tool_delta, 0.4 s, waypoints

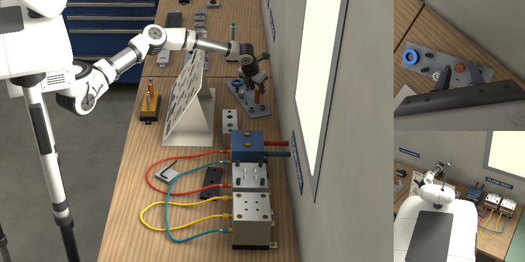R 236 1159 1861, 28 91 31, 75 0 -66, 40. Base. Camera 1230, -1 59 81, 100 1 0

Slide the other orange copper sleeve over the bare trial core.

R496500508500500500460 B500500500
